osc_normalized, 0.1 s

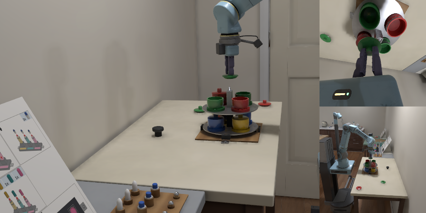R 457 -177 1066, -1 0 -100, -50 87 0, 13. Base. Camera 265 1160 1287, 31 -92 -24, -95 -30 -6

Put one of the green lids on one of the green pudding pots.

[0.065, 0.107, -0.016, 0.000, 0.000, 0.000, 1.00, 0.000, 0.000, 0.000]
